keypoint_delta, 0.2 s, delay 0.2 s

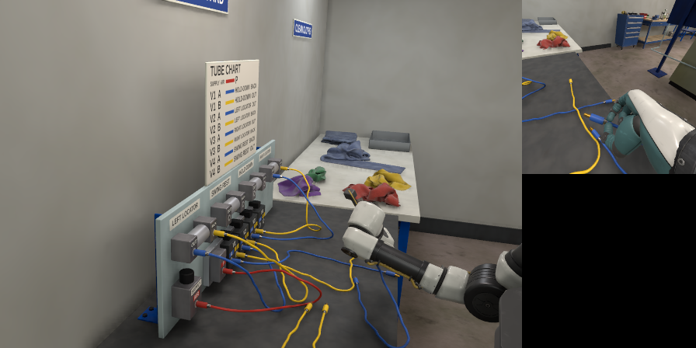R 317 550 1209, -23 84 48, 90 0 43, 0, tips 17 37 107, 19 53 109, 7 45 62, -10 43 56, -22 42 51. Base. Camera 1510, 1 26 96, 100 -3 0

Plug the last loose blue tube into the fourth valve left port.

R501416482476483512474483515t502516491i503486490m500500499r500500500l500500500 B500500500
